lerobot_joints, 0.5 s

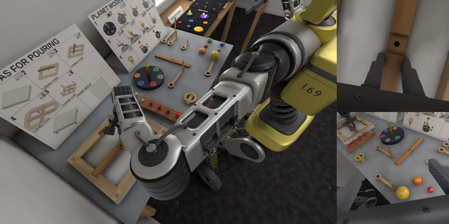R joints 19 46 14 127 -74 88 -25, 363 -191 263, 26 85 -46, 95 -30 -1, 110. L joints 75 99 -97 113 -112 79 127, 267 529 27, -9 29 -95, 96 30 0, 27. Torso joints 371. Base. Camera -43 549 604, 43 -33 -84, -64 -77 -2
{"right_j1.pos": 19.3, "right_j2.pos": 45.6, "right_j3.pos": 14.0, "right_j4.pos": 126.8, "right_j5.pos": -73.8, "right_j6.pos": 88.1, "right_j7.pos": -25.5, "right_grip.pos": 100, "left_j1.pos": 75.0, "left_j2.pos": 99.3, "left_j3.pos": -96.7, "left_j4.pos": 113.5, "left_j5.pos": -111.8, "left_j6.pos": 79.4, "left_j7.pos": 126.6, "left_grip.pos": 24, "t1.pos": 371.5, "forward.pos": 0.0, "left.pos": 0.0, "turn_left.pos": 0.0}

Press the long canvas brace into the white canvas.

{"right_j1.pos": 19.2, "right_j2.pos": 45.5, "right_j3.pos": 14.0, "right_j4.pos": 126.8, "right_j5.pos": -73.9, "right_j6.pos": 88.1, "right_j7.pos": -25.5, "right_grip.pos": 100, "left_j1.pos": 74.6, "left_j2.pos": 99.0, "left_j3.pos": -97.0, "left_j4.pos": 113.4, "left_j5.pos": -112.5, "left_j6.pos": 79.0, "left_j7.pos": 127.2, "left_grip.pos": 34, "t1.pos": 371.6, "forward.pos": 0.0, "left.pos": 0.0, "turn_left.pos": 0.0}
